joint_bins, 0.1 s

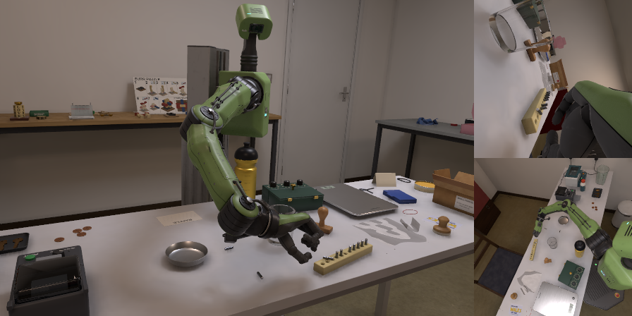R joints -34 80 54 70 20, 380 -589 794, 70 1 -71, 31 90 32, 4, tips 18 33 106, 18 61 108, 7 43 74, -10 40 66. Torso joints 576. Base. Camera 403 -1352 1196, -27 93 -24, 96 28 4

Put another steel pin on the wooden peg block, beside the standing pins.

124 131 122 130 151 9 128 128 128 128 128 128 128 128 128 128 128 128 128 128 128 128
